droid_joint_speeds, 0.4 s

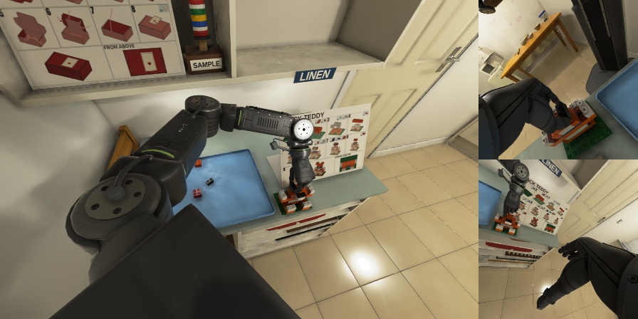R joints 5 98 28 142 101 -72 35, 351 -241 366, 0 0 -100, 92 39 0, 81, tips 13 -10 103, 18 89 104, 3 90 105, -11 90 102, -24 88 86. L joints 80 41 -94 89 120 -73 -84, 462 116 124, -1 0 -100, 56 83 0, 15, tips 13 -20 104, 12 -58 105, 6 -38 53, -8 -35 47, -18 -35 43. Torso joints 704. Base. Head 43 49. Camera 110 53 612, 48 45 -75, 68 -73 0

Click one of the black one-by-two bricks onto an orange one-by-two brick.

[0.00, 0.00, 0.00, 0.00, 0.00, 0.00, 0.00, 0.00, 0.000, 0.000, 0.000, 0.000, 0.000, 0.000, 0.000, 0.000, 0.000, 0.000, 0.000, 0.000, 0.000, 0.000, 0.000, -0.05, -0.03, 0.00, -0.04, -0.02, 0.02, -0.03, 1.00, 0.000, 0.000, 0.000, 0.000, 0.000, 0.000, 0.000, 0.000, 0.000, 0.000, 0.000, 0.000, 0.000, 0.000, 0.000, 0.000, 0.000, 0.000, 0.000, 0.00, 0.00]
